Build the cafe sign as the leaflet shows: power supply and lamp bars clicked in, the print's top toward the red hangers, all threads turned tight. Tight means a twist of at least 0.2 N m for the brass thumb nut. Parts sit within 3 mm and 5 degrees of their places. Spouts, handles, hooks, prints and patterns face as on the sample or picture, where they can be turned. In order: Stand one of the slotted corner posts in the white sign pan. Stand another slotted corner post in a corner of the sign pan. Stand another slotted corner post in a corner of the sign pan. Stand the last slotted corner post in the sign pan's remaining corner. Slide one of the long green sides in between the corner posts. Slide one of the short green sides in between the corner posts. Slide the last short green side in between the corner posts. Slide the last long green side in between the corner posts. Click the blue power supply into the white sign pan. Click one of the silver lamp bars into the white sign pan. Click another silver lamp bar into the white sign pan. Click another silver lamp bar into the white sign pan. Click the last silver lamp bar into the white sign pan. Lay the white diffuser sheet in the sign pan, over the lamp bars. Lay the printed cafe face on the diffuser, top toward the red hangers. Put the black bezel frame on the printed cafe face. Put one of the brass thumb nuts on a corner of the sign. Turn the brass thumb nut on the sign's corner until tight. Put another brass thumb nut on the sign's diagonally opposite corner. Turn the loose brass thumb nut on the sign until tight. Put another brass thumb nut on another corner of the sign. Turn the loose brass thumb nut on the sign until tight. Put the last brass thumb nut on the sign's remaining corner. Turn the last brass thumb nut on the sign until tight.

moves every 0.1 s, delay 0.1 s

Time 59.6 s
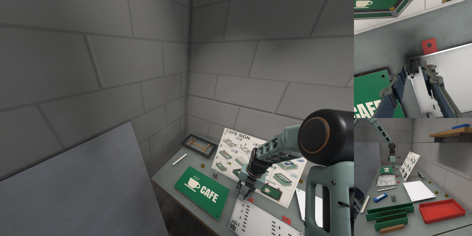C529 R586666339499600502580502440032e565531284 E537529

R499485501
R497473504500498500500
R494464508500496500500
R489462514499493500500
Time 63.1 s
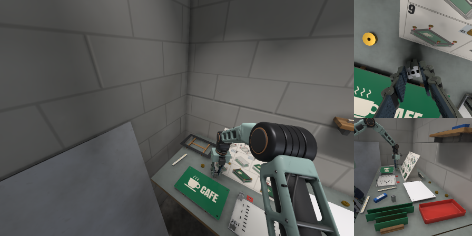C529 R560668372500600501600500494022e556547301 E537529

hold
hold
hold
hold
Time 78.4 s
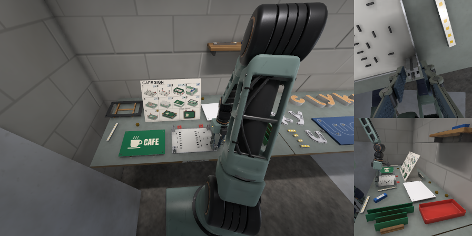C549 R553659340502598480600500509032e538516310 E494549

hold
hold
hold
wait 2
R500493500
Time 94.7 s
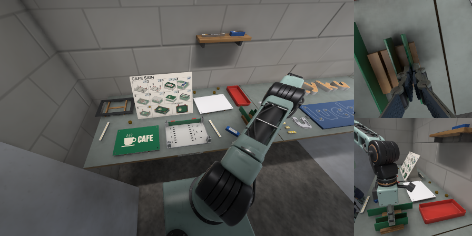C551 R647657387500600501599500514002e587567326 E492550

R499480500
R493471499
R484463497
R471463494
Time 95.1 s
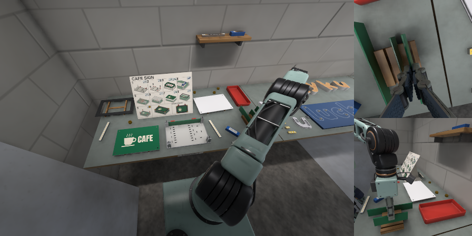C551 R646648387500600501599500514002e586561325 E492550

R459469491
R451475490
R448480489
R447486489
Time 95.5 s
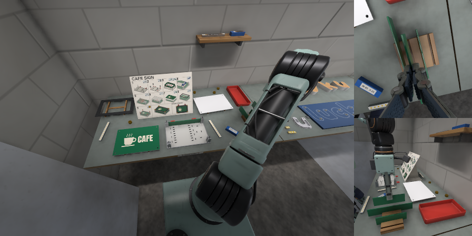C551 R630634383500600502599499514002e574538320 E492550

R446489489
R446491489
R445492489
R445494489
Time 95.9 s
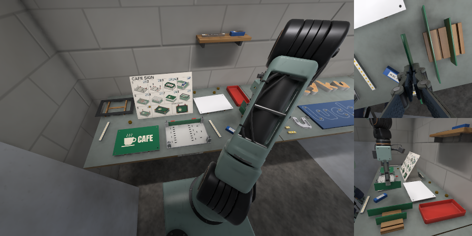C551 R607629378500600501599500514002e560523314 E492550

R445495489
R446496489
R446497489
R445499488
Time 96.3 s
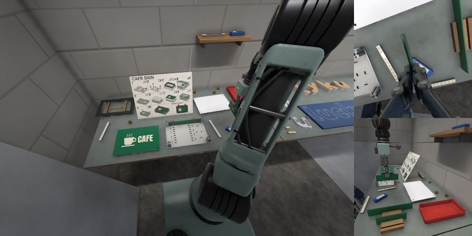C551 R583627373500600501599500514002e547513306 E492550

R445499489
R446500489
R446501489
R445502489
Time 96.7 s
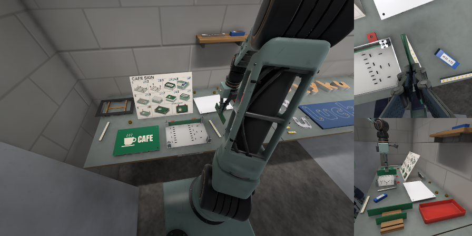C551 R560627368500600501599500514002e538508299 E492550

R446502489
R446503489
R445504489
R446505489
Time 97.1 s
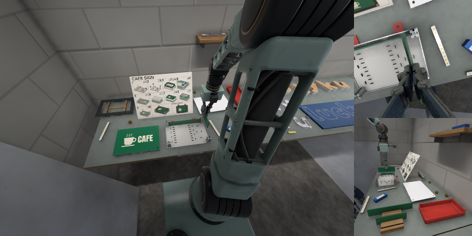C551 R536628363500600501599500514002e530505293 E492550

R446506489
R446506489
R446508489
R446510489
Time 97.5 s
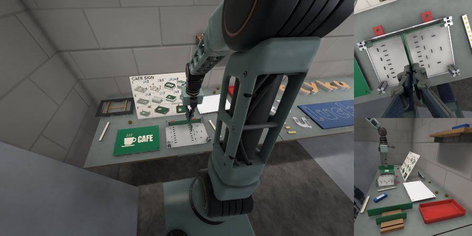C551 R512630358500600501599500514002e524504291 E492550

R447512489
R453514490
R461516492
R475515495
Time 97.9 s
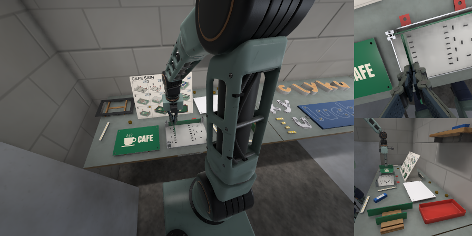C551 R490636353500600501599500514002e517506295 E492550

R486512498
R495507499
hold
hold
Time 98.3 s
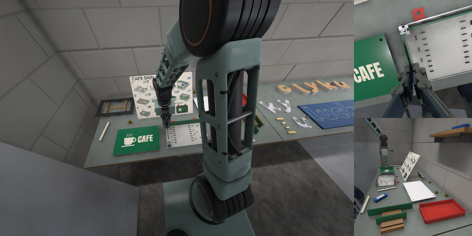C551 R483641351499600501599501514002e513508298 E492550

hold
R500508500
R501515500
R501517500500500501500
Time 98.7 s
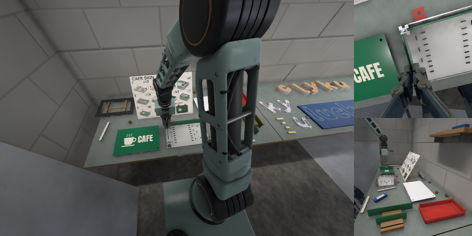C551 R483642352499600501599501514002e513508299 E492550

R500513501500500501500
R500509500
R500506500
hold
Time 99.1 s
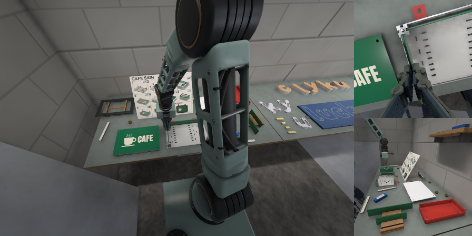C551 R483648352498600500599502514002e512511303 E492550

hold
hold
R500503500
R500507500
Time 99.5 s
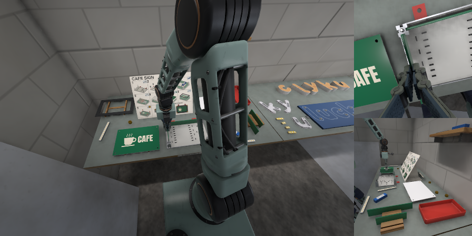C551 R483649352498600500599502514002e511511303 E492550

R500511500
R500513500
R500515500
R500515500
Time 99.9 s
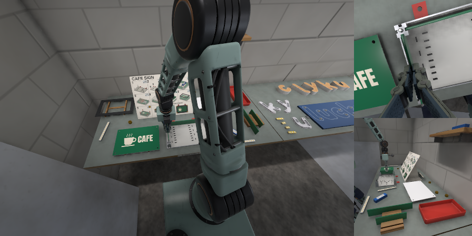C551 R483654352498600500599502514002e510513306 E492550

R500512500
R500508500
R500504500
hold
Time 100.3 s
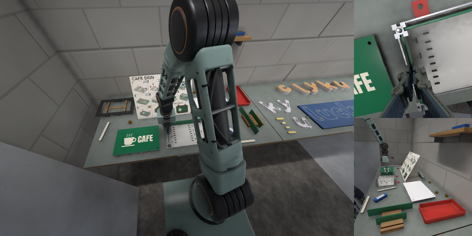C551 R483658352498600500599502514002e509515310 E492550

hold
R500500500500500500510
R500500500500500500508
hold
hold
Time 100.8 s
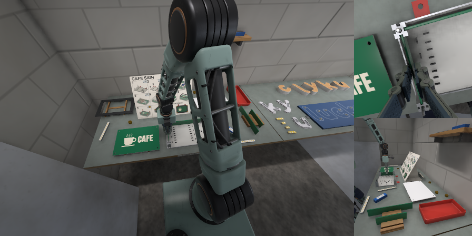C551 R483659352498600500599502514014e508516310 E492550

hold
hold
R500492500
R502484500
R511479502
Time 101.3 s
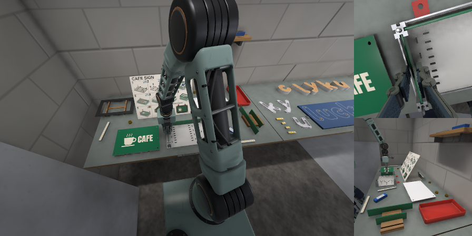C551 R483657352498600500599501514014e509515309 E492550

R523479505500500500504
R537481508
R547485510
R553489511
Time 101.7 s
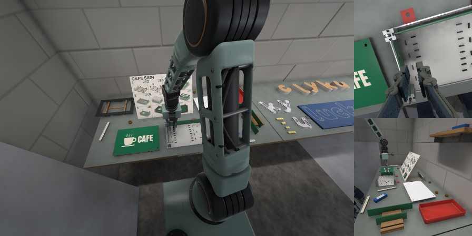C551 R492649354498600501599502514018e516510304 E492550

R554491511
R554492511
R554493511
R555495512500500499500
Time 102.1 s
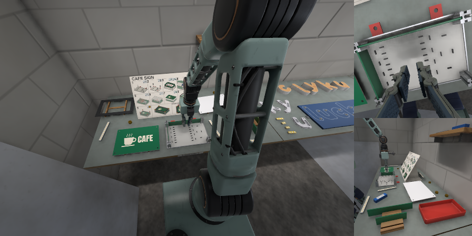C551 R515644359498600501599502514018e526508302 E492550

R554495511
R554496511
R554496511
R554497512
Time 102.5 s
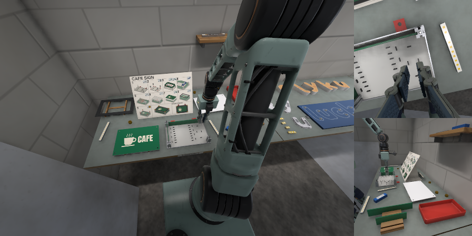C551 R539642364498600500599502514018e535509303 E492550

R554497512500500499500
R554498511
R554498511
R555499511
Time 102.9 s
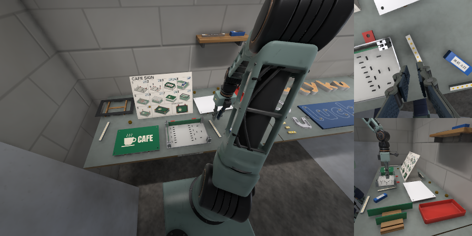C551 R562641369499600500599501514018e544513307 E492550

R554499512
R554500511
R554500511
R554501511
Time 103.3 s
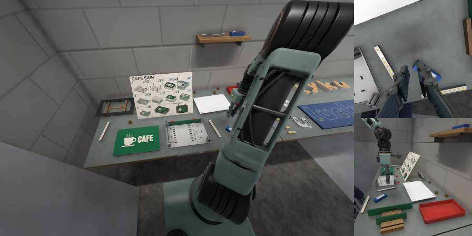C551 R586640374499600500599501515018e555519311 E492550

R555501512
R555503511
R555504511
R555505511
